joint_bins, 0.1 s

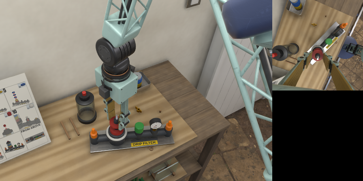R joints -16 33 131 -1 17 93, 571 153 996, 0 0 -100, -97 -24 1, 51. Torso joints 221. Base. Camera 42 434 1805, 56 -38 -73, -51 -86 5

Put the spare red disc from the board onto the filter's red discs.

129 131 129 134 124 139 60 128 128 128 128
